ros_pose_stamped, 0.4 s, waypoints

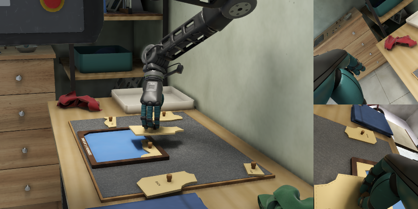R 256 -385 81, 4 -5 -100, -88 46 -6, 6, tips 15 36 124, 22 57 122, 4 58 121, -12 69 122. L 460 -4 332, 0 0 -100, -100 0 0, 96, tips 15 12 123, 21 -106 124, 4 -106 125, -13 -107 122. Base. Camera -971 -9 478, 93 -29 -25, -29 -96 1
right_pose: {position: {x: 0.2559, y: -0.3853, z: 0.0811}, orientation: {x: -0.518, y: 0.855, z: -0.030, w: 0.006}}
right_gripper: {position: 0.0062}
right_thumb: {thumb_x: 0.0151, thumb_y: 0.0363, thumb_z: 0.1240}
right_index: {index_x: 0.0215, index_y: 0.0568, index_z: 0.1224}
right_middle: {middle_x: 0.0042, middle_y: 0.0581, middle_z: 0.1206}
right_ring: {ring_x: -0.0125, ring_y: 0.0695, ring_z: 0.1218}
left_pose: {position: {x: 0.4595, y: -0.0043, z: 0.3322}, orientation: {x: 0.707, y: -0.707, z: 0.000, w: 0.000}}
left_gripper: {position: 0.0960}
left_thumb: {thumb_x: 0.0150, thumb_y: 0.0120, thumb_z: 0.1231}
left_index: {index_x: 0.0211, index_y: -0.1057, index_z: 0.1242}
left_middle: {middle_x: 0.0040, middle_y: -0.1062, middle_z: 0.1253}
left_ring: {ring_x: -0.0126, ring_y: -0.1069, ring_z: 0.1215}
base: {forward: 0.0000, left: 0.0000, turn_left: 0.000}

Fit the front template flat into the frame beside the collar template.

right_pose: {position: {x: 0.1960, y: -0.2767, z: 0.0767}, orientation: {x: -0.529, y: 0.847, z: -0.049, w: 0.009}}
right_gripper: {position: 0.0000}
right_thumb: {thumb_x: 0.0154, thumb_y: 0.0399, thumb_z: 0.1230}
right_index: {index_x: 0.0213, index_y: 0.0553, index_z: 0.1216}
right_middle: {middle_x: 0.0043, middle_y: 0.0561, middle_z: 0.1201}
right_ring: {ring_x: -0.0125, ring_y: 0.0690, ring_z: 0.1218}
left_pose: {position: {x: 0.4596, y: -0.0043, z: 0.3323}, orientation: {x: 0.707, y: -0.707, z: 0.000, w: 0.000}}
base: {forward: -0.0001, left: 0.0000, turn_left: 0.000}
